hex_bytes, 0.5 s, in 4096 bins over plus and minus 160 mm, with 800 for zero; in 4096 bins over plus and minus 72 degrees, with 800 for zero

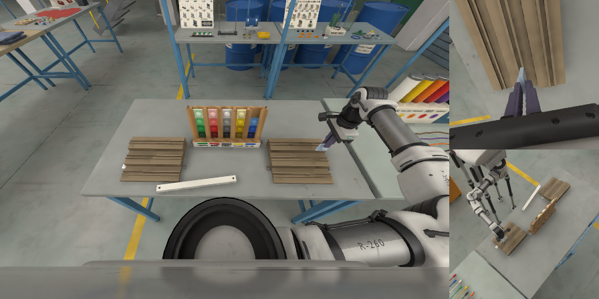R 432 501 389, 0 100 0, 2 0 100, 7. Base. Head 0 54. Camera 645, 0 81 58, 100 0 0

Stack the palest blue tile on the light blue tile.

C599A7451800800800FFE800800800800800
